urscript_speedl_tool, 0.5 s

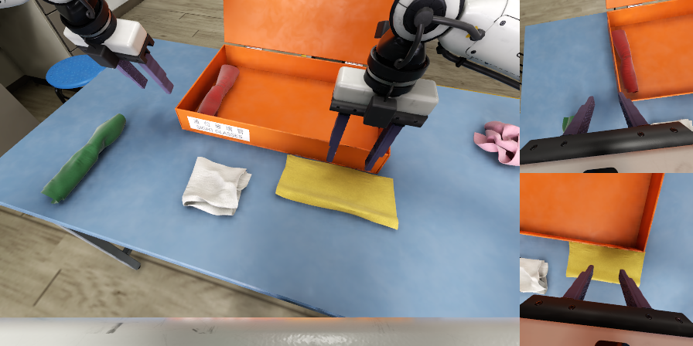R 173 362 289, 0 100 0, 96 0 -29, 61. L -241 336 485, 12 91 40, 96 0 -29, 57. Base. Head 0 55. Camera 460, 0 82 57, 100 0 0

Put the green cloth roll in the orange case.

speedl(in_tool([0.000, 0.000, 0.000, 0.00, 0.00, 0.00]), a=5) # right
rq_move(134) # right
speedl(in_tool([-0.148, -0.117, -0.047, 0.00, 0.00, 0.00]), a=5) # left
rq_move(135) # left
set_base([0.000, 0.000, 0.000])
set_head([0.00, 0.00])
